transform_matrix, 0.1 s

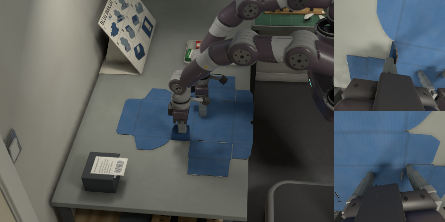R 526 -88 15, 0 0 -100, 18 -98 0, 94. L 577 104 65, 1 1 -100, -1 -100 -1, 0. Base. Camera 372 1323 1321, 15 -71 -68, -99 -14 -7
right matrix: 0.984 0.176 0.000 0.526 0.176 -0.984 0.001 -0.088 0.000 -0.001 -1.000 0.015; gripper: 0.094
left matrix: 1.000 -0.007 0.010 0.577 -0.007 -1.000 0.007 0.104 0.010 -0.008 -1.000 0.065; gripper: 0.000
base: 0.000 0.000 0.000

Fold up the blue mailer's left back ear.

right matrix: 0.984 0.177 -0.004 0.525 0.177 -0.984 0.004 -0.089 -0.003 -0.005 -1.000 0.002
left matrix: 1.000 -0.008 0.009 0.578 -0.009 -1.000 0.002 0.081 0.009 -0.002 -1.000 0.047
